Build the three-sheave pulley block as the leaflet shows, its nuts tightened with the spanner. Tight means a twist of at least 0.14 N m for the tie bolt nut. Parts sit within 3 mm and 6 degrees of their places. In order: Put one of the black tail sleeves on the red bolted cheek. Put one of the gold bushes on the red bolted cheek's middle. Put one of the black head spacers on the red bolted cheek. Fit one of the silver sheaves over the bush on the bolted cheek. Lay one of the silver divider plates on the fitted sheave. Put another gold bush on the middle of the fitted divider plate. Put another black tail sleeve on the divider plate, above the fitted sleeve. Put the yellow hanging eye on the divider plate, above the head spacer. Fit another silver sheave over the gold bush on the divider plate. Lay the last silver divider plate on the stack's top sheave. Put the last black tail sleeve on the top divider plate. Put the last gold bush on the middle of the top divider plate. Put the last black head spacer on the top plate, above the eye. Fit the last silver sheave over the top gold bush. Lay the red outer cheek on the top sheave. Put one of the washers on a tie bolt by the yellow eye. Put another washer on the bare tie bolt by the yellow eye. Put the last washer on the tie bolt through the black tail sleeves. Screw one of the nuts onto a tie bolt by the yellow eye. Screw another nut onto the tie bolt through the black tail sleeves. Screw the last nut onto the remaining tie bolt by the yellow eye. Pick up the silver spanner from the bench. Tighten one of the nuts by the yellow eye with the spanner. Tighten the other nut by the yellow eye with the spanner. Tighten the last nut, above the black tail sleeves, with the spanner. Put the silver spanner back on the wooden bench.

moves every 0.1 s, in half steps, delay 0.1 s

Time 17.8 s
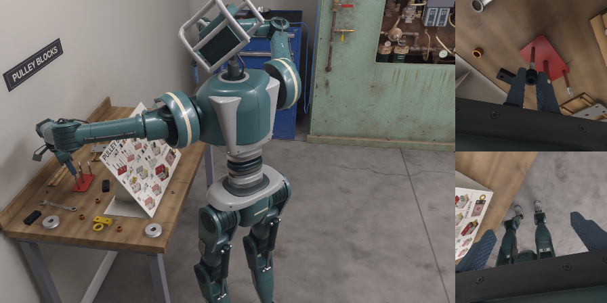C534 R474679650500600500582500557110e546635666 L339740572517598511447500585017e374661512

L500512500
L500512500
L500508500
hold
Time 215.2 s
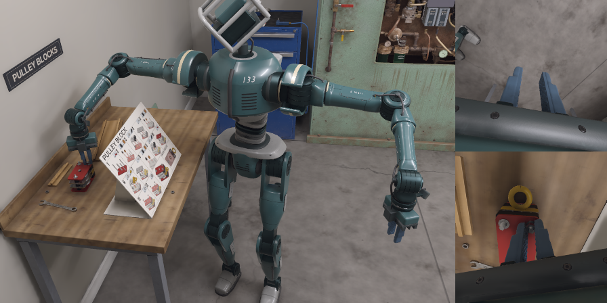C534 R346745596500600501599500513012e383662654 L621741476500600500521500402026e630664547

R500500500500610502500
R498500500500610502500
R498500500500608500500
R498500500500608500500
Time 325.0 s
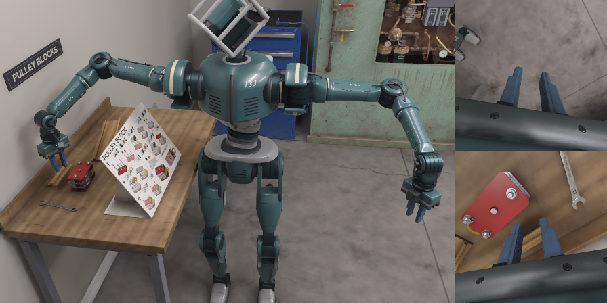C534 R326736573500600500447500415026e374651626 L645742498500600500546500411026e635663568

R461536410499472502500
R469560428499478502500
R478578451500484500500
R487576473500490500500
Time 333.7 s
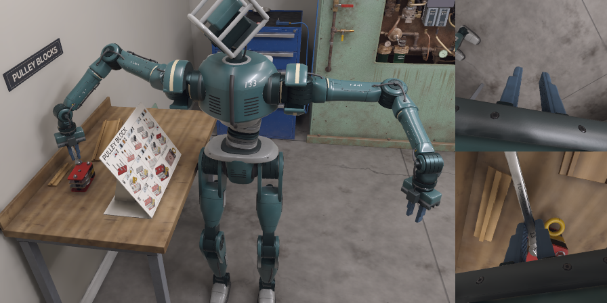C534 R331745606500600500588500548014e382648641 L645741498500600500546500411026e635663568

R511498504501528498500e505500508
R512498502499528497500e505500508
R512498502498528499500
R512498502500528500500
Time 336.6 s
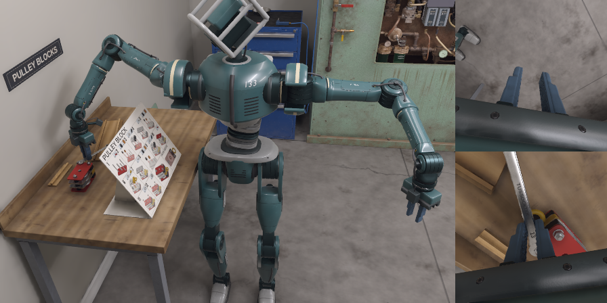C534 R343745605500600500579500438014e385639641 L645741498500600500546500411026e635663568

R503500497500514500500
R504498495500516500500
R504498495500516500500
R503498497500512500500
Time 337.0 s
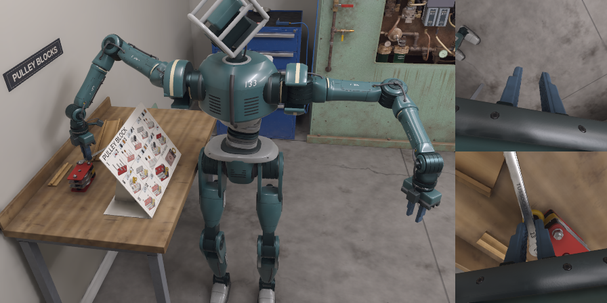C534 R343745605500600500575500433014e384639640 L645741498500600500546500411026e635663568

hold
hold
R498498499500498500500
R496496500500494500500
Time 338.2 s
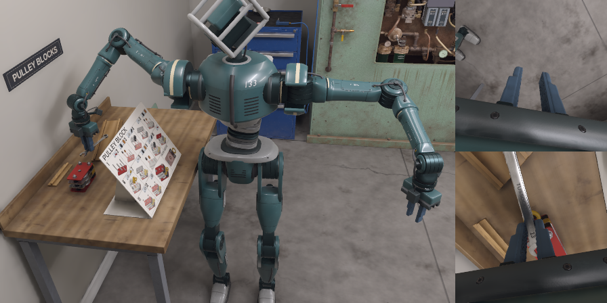C534 R346736608500600500591500458014e391635646 L645741498500600500546500411026e635663568

R509524510500470500500
R503532503500488500500
R500522500
R500508500
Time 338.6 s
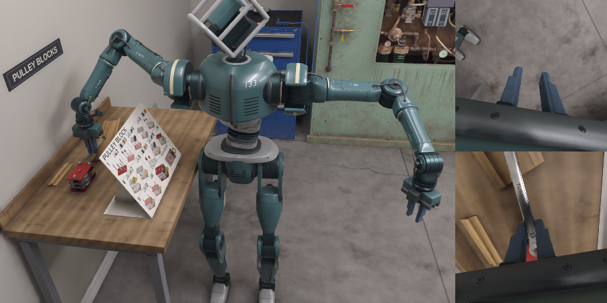C534 R348740610500600500598500481014e391636647 L645741498500600500546500411026e635663568

R502500501500500500500
hold
R500502500
R500512500
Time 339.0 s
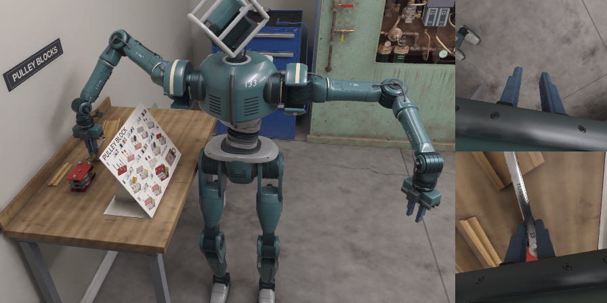C534 R348741610500600500598500481014e391637647 L645741498500600500546500411026e635663568

R500522500
R499518497
R498506495
R500500494500502500500
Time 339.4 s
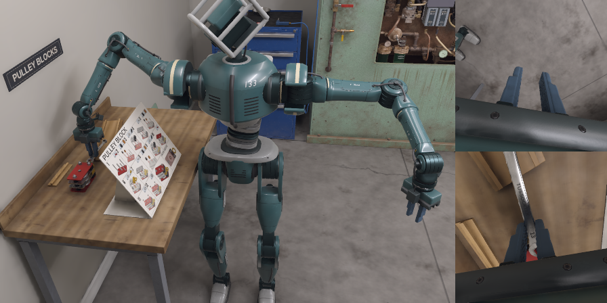C534 R348745610500600500598500481014e389638646 L645741498500600500546500411026e635663568

hold
R503500499500502500500
R504500500500502500500
hold
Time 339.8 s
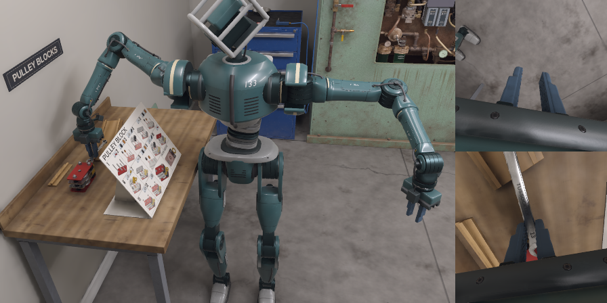C534 R348745609500600500598500480014e389638646 L645741498500600500546500411026e635663568

R504498500501502498500
hold
R504500500500504500500
R510500497500514500500
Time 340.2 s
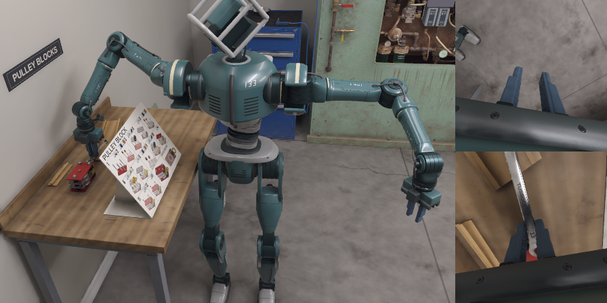C534 R349745609500600500598500478014e389638645 L645741498500600500546500411026e635663568

R515500495500524500500e502498501
R517500494501528498500
R515500493501526498500
R509498493500516500500
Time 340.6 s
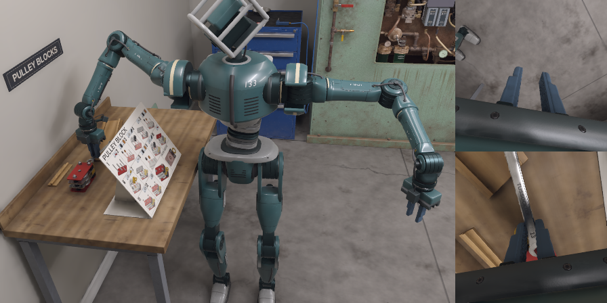C534 R351745608499600500592501460014e389637645 L645741498500600500546500411026e635663568

R504500491
hold
hold
hold
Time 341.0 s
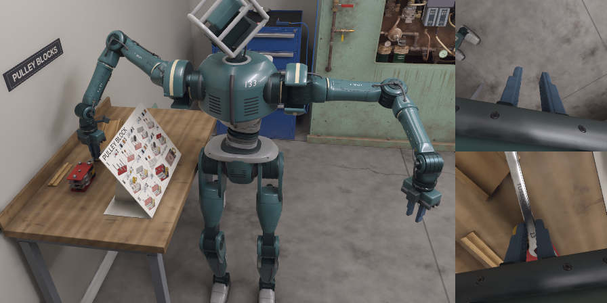C534 R352745607499600501590501456014e388636645 L645741498500600500546500411026e635663568

R500498494
R500498489
R498500489
R500500489499502497500
R503500493501512498500
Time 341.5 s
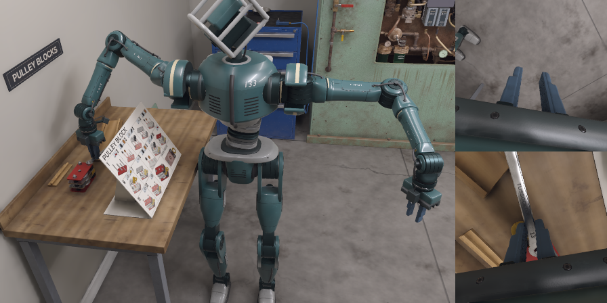C534 R351745606499600501590501456014e388637644 L645741498500600500546500411026e635663568

R507498494500522500500
R510498495500526500500
R511498493500526500500
R509500493500528500500
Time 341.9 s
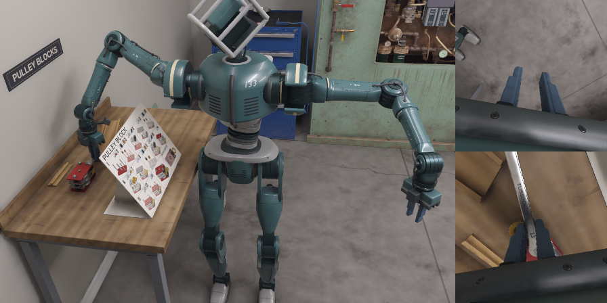C534 R352745604500600501583500444014e387636643 L645741498500600500546500411026e635663568

R509500493498528499500e500500500
R509500493498528499500e501502503
R509500493500528500500
R508498490500526500500
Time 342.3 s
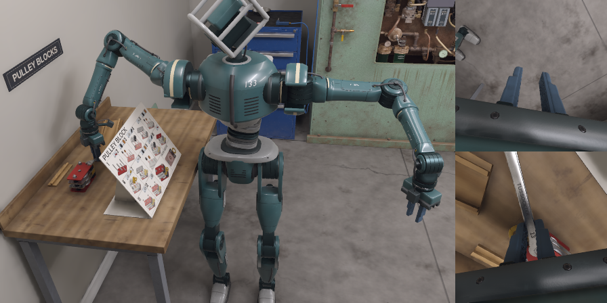C534 R354745603500600500571500430014e387635642 L645741498500600500546500411026e635663568

R508498490501526498500
R508500490500528500500
R506500489500528500500
R506500489498526499500
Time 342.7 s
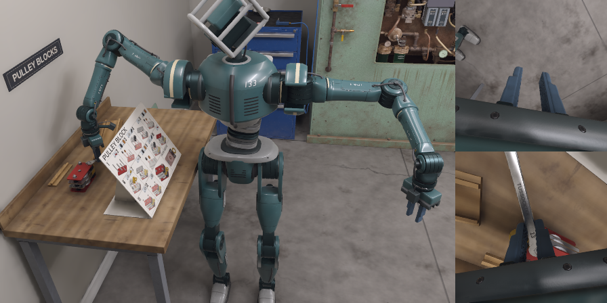C534 R356745601500600501553501415014e386634641 L645741498500600500546500411026e635663568

R506500489498526499500
R504500489500528500500
R504500489500528500500e497502497
R504500489500528500500e498504499
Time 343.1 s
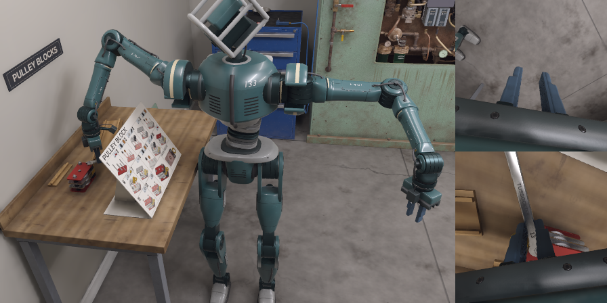C534 R357745599500600500535501406014e386634639 L645741498500600500546500411026e635663568

R502498488500528500500
R502498488500528500500
R502500488500528500500
R501500487500528500500
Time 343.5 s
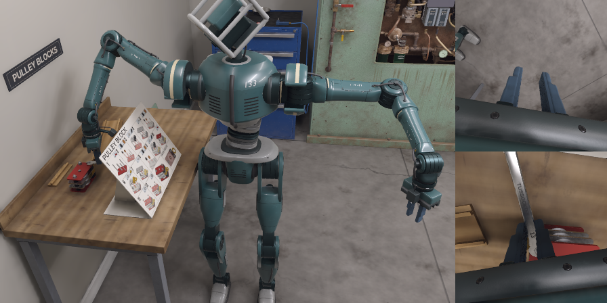C534 R357745597500600501515501401014e385634638 L645741498500600500546500411026e635663568

R501500487498528499500
R501500487498528499500
R498500489500528500500
R499500491500518500500
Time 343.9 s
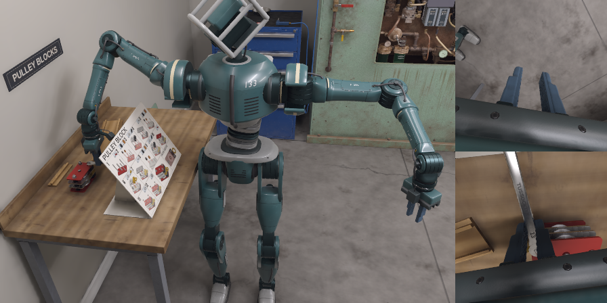C534 R358745595500600500495500400014e384634637 L645741498500600500546500411026e635663568

R499500497500508500500
R498500499
hold
hold
R499500502500496500500
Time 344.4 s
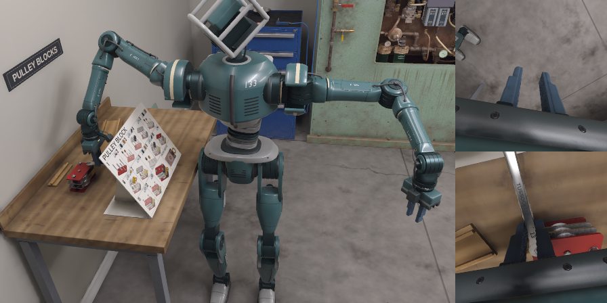C534 R358745594500600500487501401014e383634636 L645741498500600500546500411026e635663568

R499496504500492500500
R499478504
R497458497500494500500
R492456476500480500500e508496512
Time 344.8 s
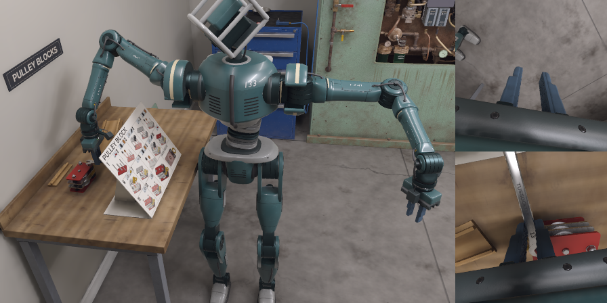C534 R357742594500600501491501400014e384633637 L645741498500600500546500411026e635663568

R482464451500464500500e492514499
R474484432500452500500
R472502432500448500500
R483524455500466500500
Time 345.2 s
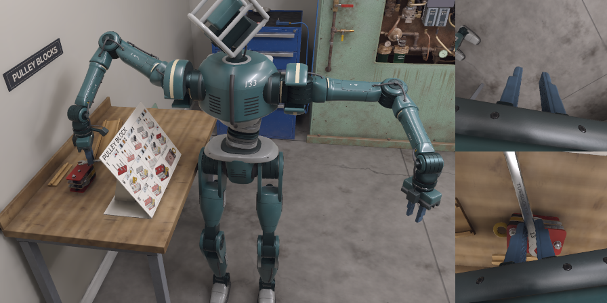C534 R354736583500600501519501402014e383635636 L645741498500600500546500411026e635663568

R494534481500486500500
R500526496
hold
hold
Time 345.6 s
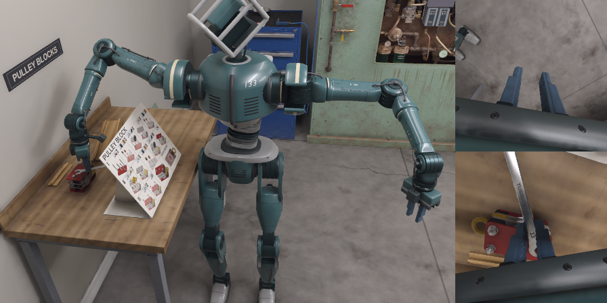C534 R352741579500600501529501404014e378640631 L645741498500600500546500411026e635663568

hold
R499512502500502500500
R497524503
R496520500
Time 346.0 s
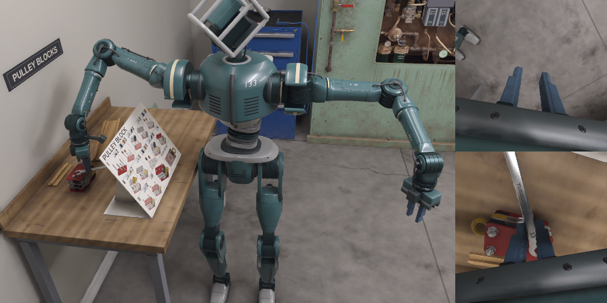C534 R352742579500600501529501404014e378640631 L645741498500600500546500411026e635663568

R494508498
R494500498500502500500
R499498497
R501498496500502500500
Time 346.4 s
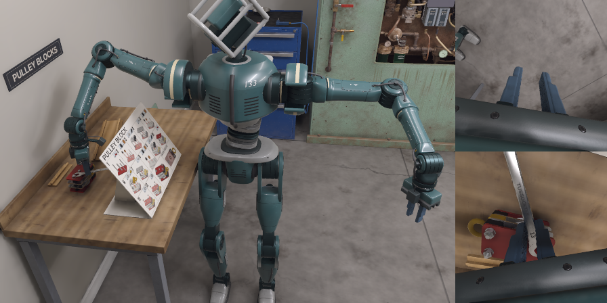C534 R351745579500600501528501404014e377641629 L645741498500600500546500411026e635663568

R501500496500502500500
R501500498500504500500
R501500498
R501498498500502500500
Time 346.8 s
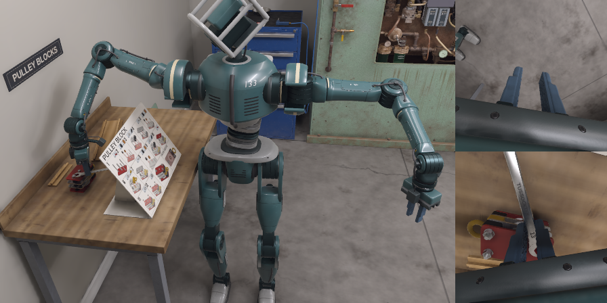C534 R351745578500600501526501403014e377642629 L645741498500600500546500411026e635663568

R501498496500504500500
R501500492500514500500
R503500486500524500500
R501500485498528499500
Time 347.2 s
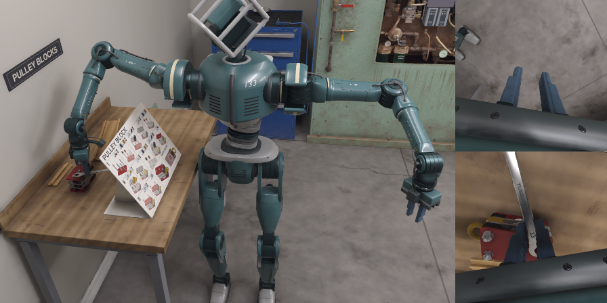C534 R351745578500600501521501402014e377642629 L645741498500600500546500411026e635663568

R501500485498526499500
R497500490500516500500
R495500496500506500500
hold
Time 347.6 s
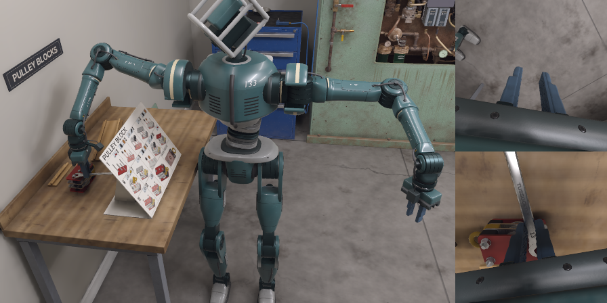C534 R351745575500600501503501400014e376643627 L645741498500600500546500411026e635663568

hold
hold
R494498498
R491498496
R491500496
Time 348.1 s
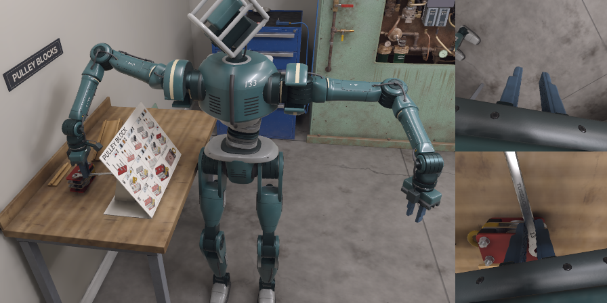C534 R350745575500600500503500400014e376643627 L645741498500600500546500411026e635663568

R493500497500502500500
R496500494500512500500
R499500491500524500500
R500500489500530500500e498508499
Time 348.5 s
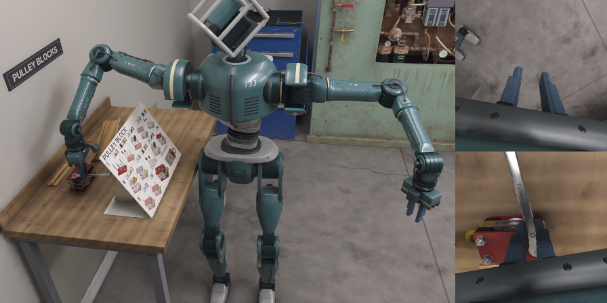C534 R348745574500600501496501400014e375644626 L645741498500600500546500411026e635663568

R498500489500530500500
R498500489500530500500
R498500489500530500500
R497500490500530500500
